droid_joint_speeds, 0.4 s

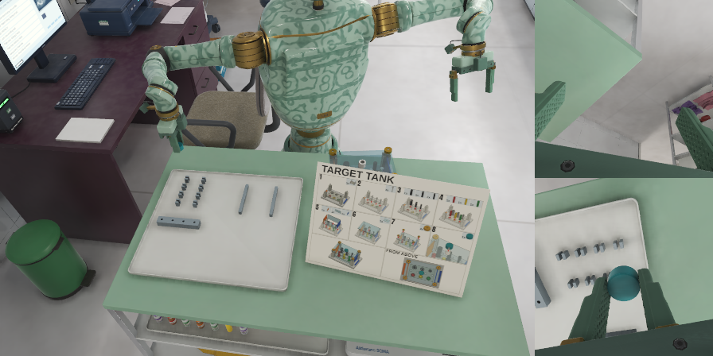R joints 111 117 -91 121 134 -126 -17, 248 -543 164, 2 -1 -100, -91 42 -2, 29. L joints 132 85 -107 127 119 -102 74, 428 378 231, 38 0 -92, 0 100 0, 110. Torso joints 308. Base. Camera 1312 -477 1056, -67 13 -73, 28 96 -8

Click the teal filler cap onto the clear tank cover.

[-0.10, -0.47, 0.02, 0.43, 0.03, 0.18, 0.80, 1.00, 0.00, 0.00, 0.00, 0.00, 0.00, 0.00, 0.00, 0.00, -0.001, 0.000, 0.000, 0.000]
